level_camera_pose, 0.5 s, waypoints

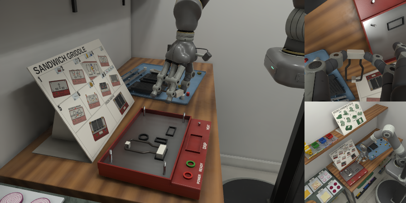R 106 318 797, -4 100 -3, -67 -5 -74, 37, tips 0 -30 175, 30 97 176, 0 30 178, -30 104 173. Base. Camera 1301, 1 42 91, 100 -3 0
R526579449496600497433495426037t500500500i500500500m500500500r500500500 B500500500

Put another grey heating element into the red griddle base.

R519585418497600494469493405022t500524491m500463485r500504497
